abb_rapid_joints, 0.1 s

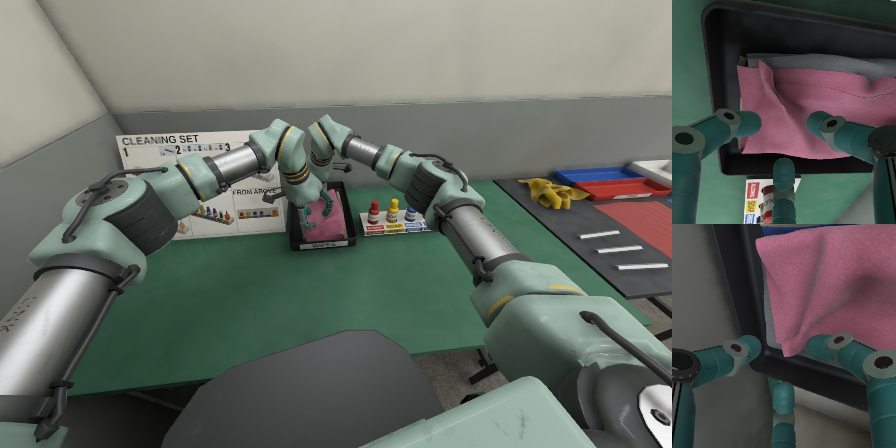R joints 84 20 -76 61 -141 86 58, 743 -142 82, 48 9 -87, -66 69 -29, 40, tips 0 -28 147, 25 14 147, -24 14 147. L joints 92 -1 -88 63 -117 93 64, 586 -111 84, 11 -23 -97, 88 47 -1, 41, tips 0 28 147, 24 -14 147, -25 -14 147. Torso joints 266. Base. Head -17 43. Camera 107 -26 506, 70 -22 -69, -30 -96 0
T_ROB_R: MoveAbsJ [83.9,20.2,-75.6,61.1,-140.5,85.8,58.1], vmax, fine, tool0;
T_ROB_R: g_MoveTo 40.3;
T_ROB_R: Set_thumb [0.0,-28.2,146.5];
T_ROB_R: Set_index [24.5,14.2,146.9];
T_ROB_R: Set_middle [-24.2,13.8,146.7];
T_ROB_L: MoveAbsJ [91.6,-0.8,-87.6,63.0,-117.3,92.8,64.2], vmax, fine, tool0;
T_ROB_L: g_MoveTo 40.7;
T_ROB_L: Set_thumb [0.0,28.4,146.7];
T_ROB_L: Set_index [24.4,-14.2,146.8];
T_ROB_L: Set_middle [-24.6,-14.2,146.9];
Set_torso [265.7];
Set_base [0.0,0.0,0.0];
Set_head [-17.2,43.0];

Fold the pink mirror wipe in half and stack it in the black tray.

T_ROB_R: MoveAbsJ [85.5,19.9,-77.6,60.3,-138.7,85.5,49.0], vmax, fine, tool0;
T_ROB_R: g_MoveTo 39.9;
T_ROB_R: Set_thumb [0.0,-28.8,146.4];
T_ROB_R: Set_index [24.2,14.1,146.8];
T_ROB_R: Set_middle [-24.7,13.6,146.7];
T_ROB_L: MoveAbsJ [92.1,-1.1,-87.4,62.3,-117.3,94.1,67.8], vmax, fine, tool0;
T_ROB_L: g_MoveTo 40.8;
T_ROB_L: Set_thumb [0.0,28.6,146.9];
T_ROB_L: Set_index [24.5,-14.3,146.8];
T_ROB_L: Set_middle [-24.7,-13.9,147.1];
Set_base [0.0,-0.1,0.0];
Set_head [-17.3,43.0];
